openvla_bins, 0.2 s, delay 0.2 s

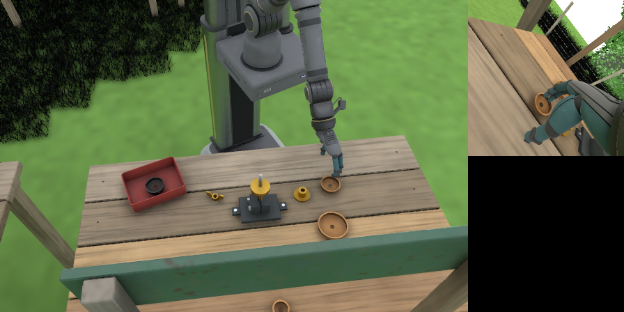R 275 20 1110, 3 62 78, 29 74 -60, 69, tips 12 -1 105, 20 80 105, 6 80 105. Camera 1740, -3 -62 -78

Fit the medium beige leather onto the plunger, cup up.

129 142 127 128 128 128 217 128 128 128 128 128 128 128 128 128
